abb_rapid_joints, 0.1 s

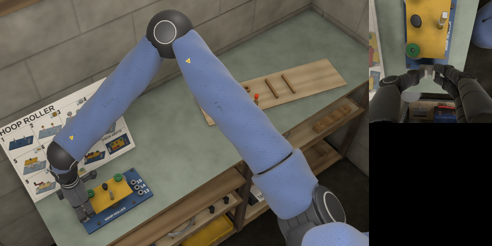R joints -46 137 21 107 -48 19 18, 723 -460 81, 0 1 -100, -56 83 0, 18, tips 0 -23 176, 15 16 178, -15 18 177. Torso joints 562. Base. Camera 376 228 1407, 0 -62 -79, -100 2 -2
MoveAbsJ [-46.2,136.6,21.5,107.2,-48.3,19.2,18.3], vmax, fine, tool0;
g_MoveTo 17.8;
Set_thumb [0.0,-23.2,176.1];
Set_index [15.2,16.5,177.7];
Set_middle [-15.2,17.7,177.5];
Set_torso [561.8];
Set_base [0.0,0.0,0.0];

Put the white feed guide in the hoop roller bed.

MoveAbsJ [-46.1,136.5,21.4,107.3,-48.3,19.1,18.3], vmax, fine, tool0;
g_MoveTo 2.9;
Set_thumb [0.0,-12.6,172.3];
Set_index [15.2,7.6,174.7];
Set_middle [-15.2,9.9,174.7];
Set_base [-0.1,0.0,0.0];
